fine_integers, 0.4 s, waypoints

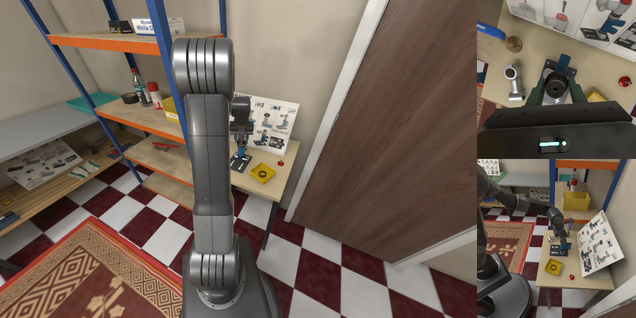R 582 -217 137, 29 -8 -95, -28 -96 0, 45. Base. Camera -80 -29 624, 72 -19 -67, -25 -97 0
58191,-21699,13702,30351,-4275,4756,4450,0,0,0

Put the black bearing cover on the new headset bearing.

58164,-21690,13578,30340,-4277,4773,6650,-2,-2,-1
